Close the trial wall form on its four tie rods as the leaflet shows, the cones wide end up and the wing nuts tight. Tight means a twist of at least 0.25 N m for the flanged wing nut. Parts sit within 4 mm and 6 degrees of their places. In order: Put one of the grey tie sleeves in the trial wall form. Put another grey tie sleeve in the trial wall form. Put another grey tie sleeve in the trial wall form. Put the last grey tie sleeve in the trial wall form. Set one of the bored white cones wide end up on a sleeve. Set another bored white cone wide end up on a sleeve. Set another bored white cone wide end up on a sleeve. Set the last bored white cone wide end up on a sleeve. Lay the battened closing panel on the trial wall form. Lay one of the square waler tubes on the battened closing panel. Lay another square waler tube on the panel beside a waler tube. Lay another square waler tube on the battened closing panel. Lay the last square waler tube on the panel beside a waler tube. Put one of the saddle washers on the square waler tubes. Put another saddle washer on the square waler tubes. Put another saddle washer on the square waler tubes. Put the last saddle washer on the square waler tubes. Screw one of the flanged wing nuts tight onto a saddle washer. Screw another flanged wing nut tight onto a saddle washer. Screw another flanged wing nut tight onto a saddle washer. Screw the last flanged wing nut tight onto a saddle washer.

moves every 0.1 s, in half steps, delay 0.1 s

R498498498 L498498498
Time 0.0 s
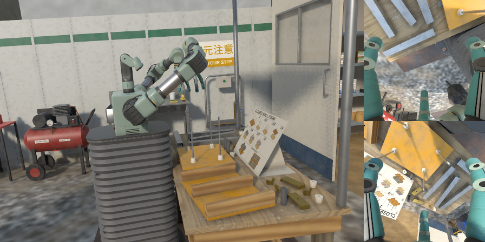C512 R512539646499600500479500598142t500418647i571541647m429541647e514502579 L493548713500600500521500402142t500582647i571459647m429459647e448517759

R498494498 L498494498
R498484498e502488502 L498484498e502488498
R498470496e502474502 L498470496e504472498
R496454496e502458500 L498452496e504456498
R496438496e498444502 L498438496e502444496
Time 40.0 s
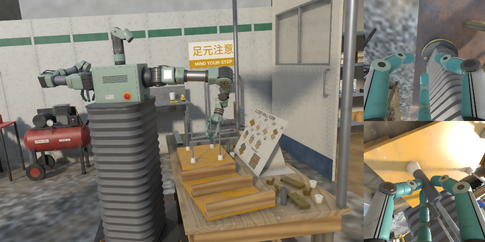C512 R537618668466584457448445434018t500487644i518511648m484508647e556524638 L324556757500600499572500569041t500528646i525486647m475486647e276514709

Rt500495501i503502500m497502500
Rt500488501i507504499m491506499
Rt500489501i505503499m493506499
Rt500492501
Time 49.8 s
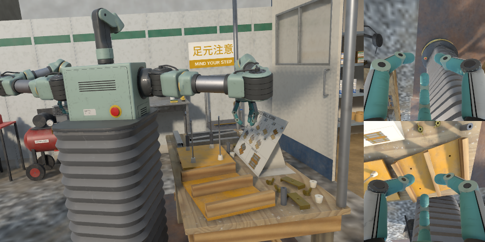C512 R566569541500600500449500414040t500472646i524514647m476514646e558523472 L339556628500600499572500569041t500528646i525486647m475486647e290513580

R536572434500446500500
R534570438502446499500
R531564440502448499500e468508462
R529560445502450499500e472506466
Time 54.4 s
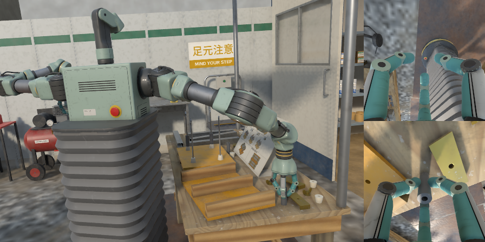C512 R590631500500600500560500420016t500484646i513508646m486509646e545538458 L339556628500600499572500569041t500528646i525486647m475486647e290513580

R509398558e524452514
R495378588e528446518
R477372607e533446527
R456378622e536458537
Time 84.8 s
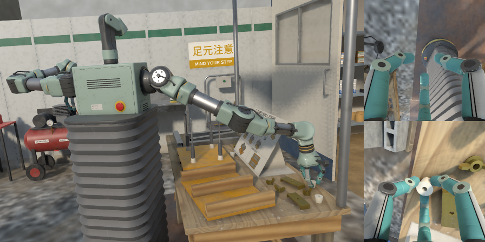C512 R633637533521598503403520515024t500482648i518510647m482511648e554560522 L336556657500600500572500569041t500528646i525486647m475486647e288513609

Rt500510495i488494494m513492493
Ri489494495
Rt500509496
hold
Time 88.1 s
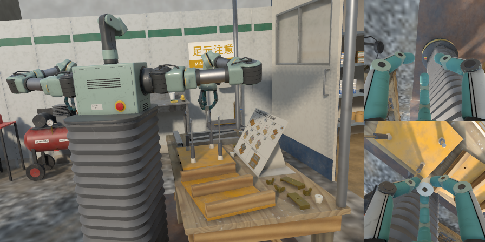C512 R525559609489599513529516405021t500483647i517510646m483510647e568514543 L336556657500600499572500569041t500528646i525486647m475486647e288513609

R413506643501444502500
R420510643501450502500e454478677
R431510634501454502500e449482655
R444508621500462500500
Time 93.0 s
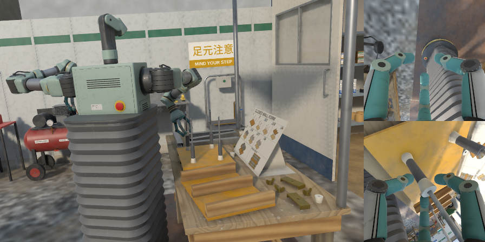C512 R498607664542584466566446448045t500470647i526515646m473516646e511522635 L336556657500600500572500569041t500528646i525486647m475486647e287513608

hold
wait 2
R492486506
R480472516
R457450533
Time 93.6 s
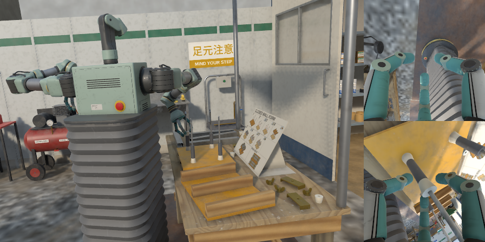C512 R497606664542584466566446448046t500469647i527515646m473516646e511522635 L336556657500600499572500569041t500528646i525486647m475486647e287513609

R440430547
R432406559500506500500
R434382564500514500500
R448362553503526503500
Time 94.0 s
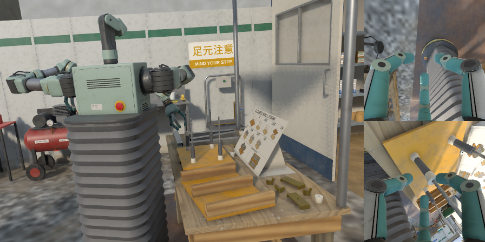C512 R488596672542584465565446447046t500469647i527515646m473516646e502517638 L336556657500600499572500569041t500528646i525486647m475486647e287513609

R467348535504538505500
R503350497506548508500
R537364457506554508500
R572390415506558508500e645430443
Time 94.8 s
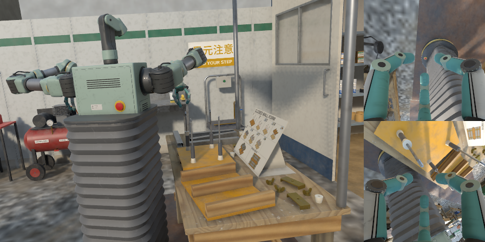C512 R497560661514589456531454417046t500469647i527515646m473516646e519496628 L336556657500600499572500569041t500528646i525486647m475486647e287513609

R617474350509578505500
R617480350511582504500
R616484351511582504500
R616488351513584503500
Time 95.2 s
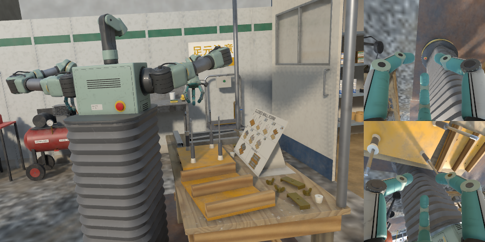C512 R514556638493591460496460409046t500469647i527515646m473516646e549498603 L336556657500600499572500569041t500528646i525486647m475486647e287513608

R616492351513584500500
R615496349513586497500
R613498351512588495500
R613500351512590495500
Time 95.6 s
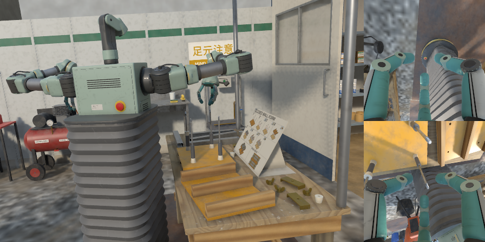C512 R532555616478594474455466417046t500469647i527515646m473516646e566505569 L336556657500600499572500569041t500528646i525486647m475486647e287513609

R611502352512590493500
R611504352511590491500
R610506350510590490500
R612510349508592488500e445564325
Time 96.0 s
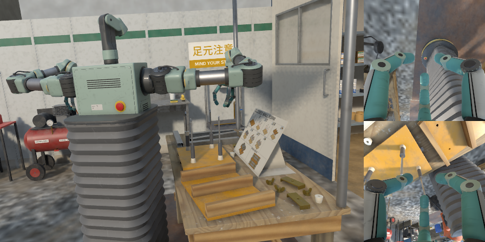C512 R550555594473596493420474446046t500469647i527515646m473516646e567517534 L336556657500600500572500569041t500528646i525486647m475486647e287513609

R610512348507592486500e434542337
R610514348506594485500e425518345
R612516349503592485500
R612520349502592483500
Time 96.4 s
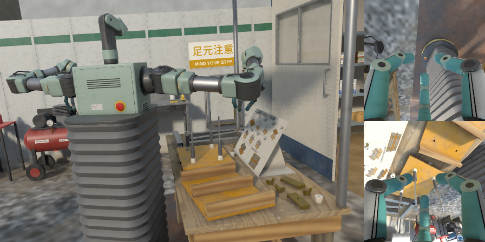C512 R567558572480597509402481491046t500469647i527515646m473516646e558526508 L336556657500600499572500569041t500528646i525486647m475486647e288513609

R611524352500590484500
R610530353499590483500
R608536355497588484500
R605546357496586485500
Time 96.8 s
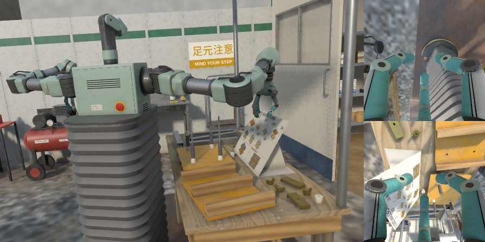C512 R585562549494598516408488538046t500469647i527515646m473516646e547528491 L336556657500600500572500569041t500528646i525486647m475486647e288513609

R604554358494584487500
R600566364493584488500e475520479
R597580369491582489500e486516489
R592596378490578490500e493516498
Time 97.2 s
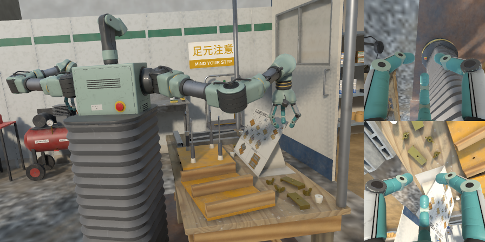C512 R602571528508599513434495575046t500469647i527515646m473516646e540532485 L336556657500600500572500569041t500528646i525486647m475486647e288513609

R585612389490576490500e501522507
R574630404488572492500e508528516
R563646420488570492500e514540527
R549660437489566493500e522556539
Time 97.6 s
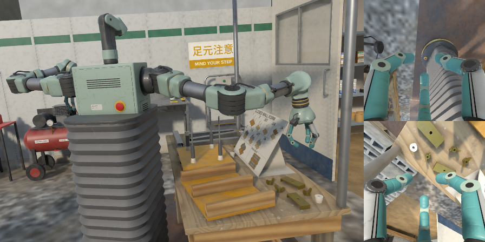C512 R615588510515599503469502595046t500469647i527515646m473516646e540535485 L336556657500600499572500569041t500528646i525486647m475486647e288513609

R539668453489562493500e525564549
R527668470491554495500e524570558
R517658483492548496500
R509628492493534498500
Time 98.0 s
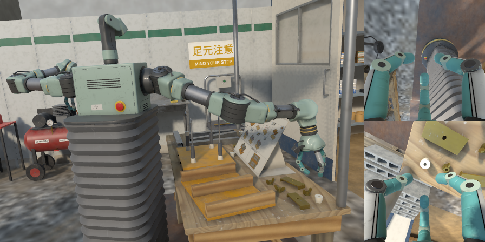C512 R621615502516598492502508600046t500469647i527515646m473516646e543544492 L336556657500600499572500569041t500528646i525486647m475486647e288513609

R505592496496524498500
R500552497
hold
hold
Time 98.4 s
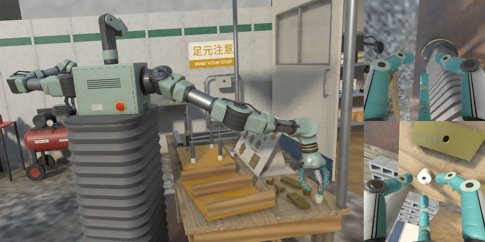C512 R623630502516598487515510598046t500469647i527515646m473516646e546552500 L336556657500600499572500569041t500528646i525486647m475486647e288513609

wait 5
R497498500
hold
hold
hold
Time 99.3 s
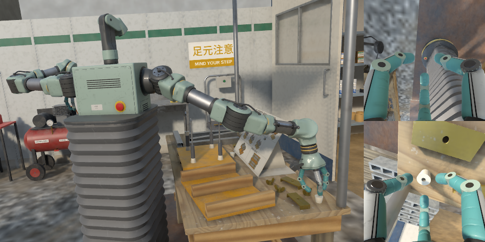C512 R622630502516598487516510598046t500469647i527515646m473516646e546553501 L336556657500600499572500569041t500528646i525486647m475486647e288513609

R500512497
R503526495499500498500
R505538493
R505540493t500504500i497498500m503498500
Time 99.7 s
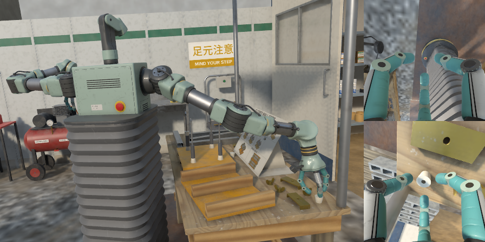C512 R623632501516598487516510598046t500469647i527515646m473516646e546554502 L336556657500600500572500569041t500528646i525486647m475486647e288513609

R503530495t500505500i496498500m504498500
Rt500505500m504498500
Rt500505500i496498500m504498500
Rt500505500i496498500m504498500
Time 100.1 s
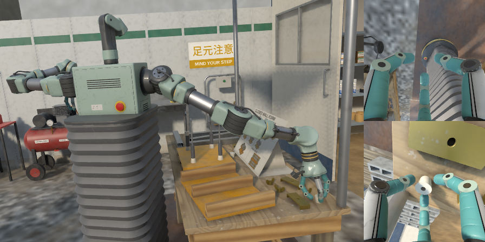C512 R623637501516598487516511598037t500474647i523513646m477513646e547557506 L336556657500600499572500569041t500528646i525486647m475486647e288513609

R499498498t500505500i496498500m504498500
Rt500505500i496498500m504498500
Rt500505500i496498500m504498500
Rt500505500i496498500m504497500
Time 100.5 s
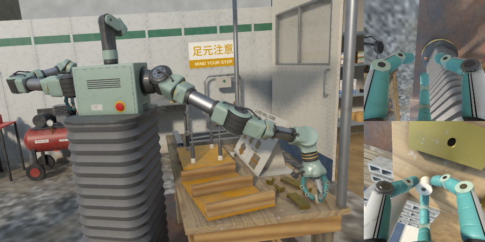C512 R623638501517598487516511598026t500480647i519511646m481511647e547557506 L336556657500600500572500569041t500528646i525486647m475486647e288513609

Rt500499500i496498500m500499500
Rt500503498i497498498m504497498
Rt500507496i493496496m509495495
Rt500510496i491494495m512494494
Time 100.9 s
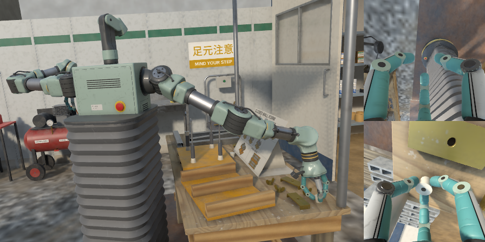C512 R623637501517598487516511598024t500481647i517510646m481510647e547557506 L336556657500600499572500569041t500528646i525486647m475486647e288513609

hold
Ri491494495
Rm510493495
hold
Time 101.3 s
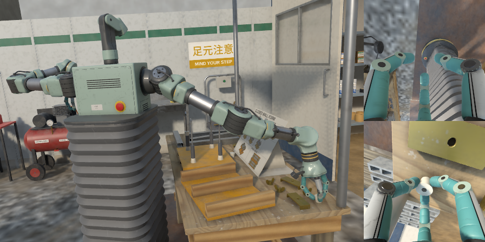C512 R623638501517598487516511598022t500483646i517510646m483511646e547557506 L336556657500600499572500569041t500528646i525486647m475486647e288513609

hold
R494482505
R489464514500498500500
R474434534500494500500
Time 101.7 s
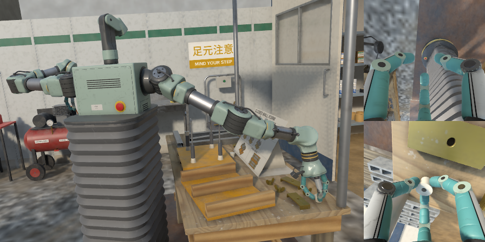C512 R623637501517598487516511598022t500483646i516509646m482510646e547557506 L336556657500600499572500569041t500528646i525486647m475486647e288513609

R456410557500488500500e469458427
R437394580501480502500e468436420
R424388596501476502500e475426428
R422396600501474502500
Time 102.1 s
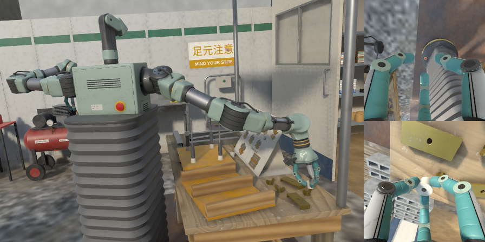C512 R617624510518598488509511599022t500483646i516509646m482510646e543551496 L336556657500600500572500569041t500528646i525486647m475486647e288513609

R424410596501474502500
R428420592501472502500
R431422590501472502500
R428420598501468502500
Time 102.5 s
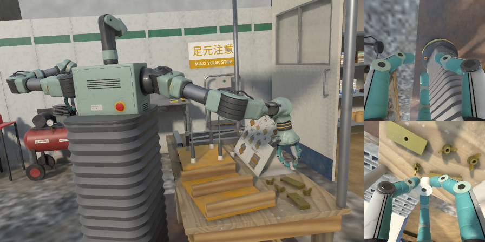C512 R605610525519598490495511599022t500483646i516509646m482510646e541541488 L336556657500600499572500569041t500528646i525486647m475486647e288513609

R421416606503466503500e513456500
R420416607503466503500e518464509
R423422599501468502500
R433436583501472502500
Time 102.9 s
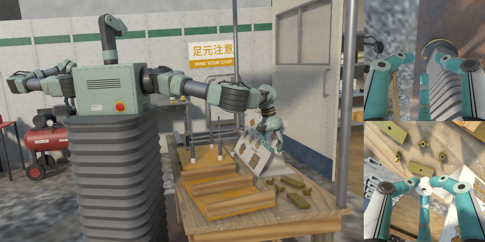C512 R594597541519598495477510597022t500483646i516509646m482510646e542534487 L336556657500600500572500569041t500528646i525486647m475486647e288513609

R445446571501474502500
R443446575501474502500
R434438587501470502500
R423428602501466502500
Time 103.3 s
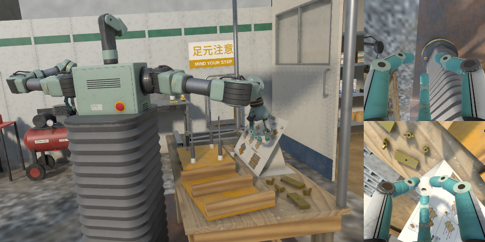C512 R585588554520598498463510593022t500483646i516509646m482510646e545529490 L336556657500600499572500569041t500528646i525486647m475486647e288513609

R415424611500464503500e554472569
R415426611500464503500i491495496e557474580
R417428610501466502500e558480592
R416430612501466502500
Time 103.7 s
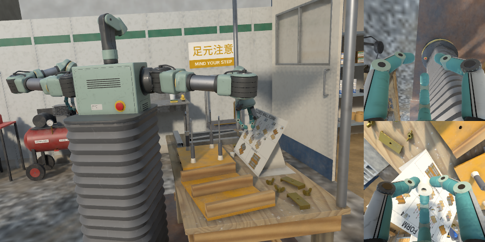C512 R572577571519598501447509584022t500483646i516510646m482510646e553525499 L336556657500600499572500569041t500528646i525486647m475486647e288513609

R411428619501466502500
R405430627501466502500
R402434629498468501500
R402446627500472500500
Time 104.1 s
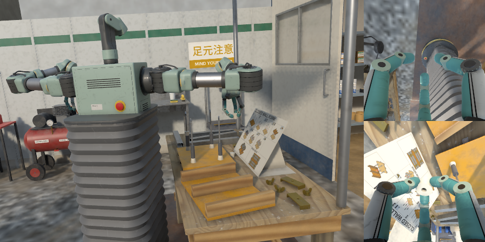C512 R559567590518598505432509573022t500483646i516510646m482510646e562520516 L336556657500600499572500569041t500528646i525486647m475486647e288513609

R409462619500476500500
R427484594501482502500
R448500566501488502500
R469506535
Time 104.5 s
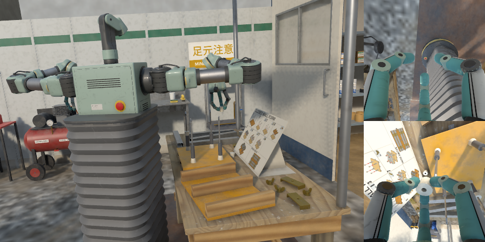C512 R545561608517598507424509564022t500483646i516510646m482510646e568515541 L336556657500600499572500569041t500528646i525486647m475486647e288513609

hold
R495502504
hold
hold
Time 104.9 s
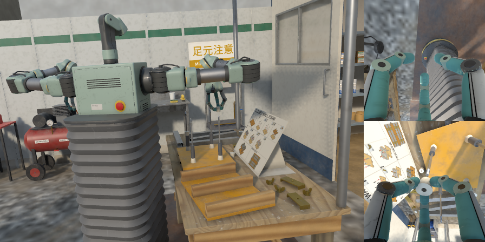C512 R542562612517598507423509563022t500483646i516510646m482510646e569514547 L336556657500600500572500569041t500528646i525486647m475486647e287513609

hold
R500512497
R500524497
R500532497
R500530497499500498500
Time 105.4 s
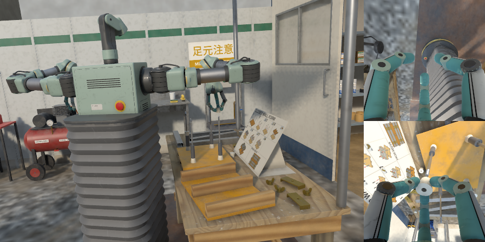C512 R543564612517598507422509563022t500483646i516510646m482510646e569515547 L336556657500600499572500569041t500528646i525486647m475486647e287513609

R500526497
R500518497
R499512498
hold
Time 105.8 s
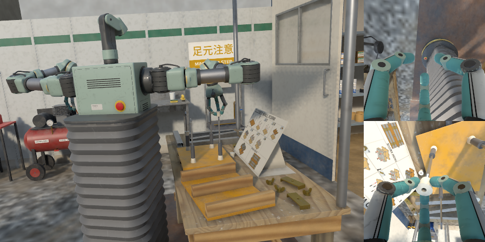C512 R543569612517598507423509563022t500483646i516510646m482510646e569516547 L336556657500600499572500569041t500528646i525486647m475486647e287513609

hold
hold
hold
R502508499497500513500
R504520499493500526500t500506497i493496497m508495497
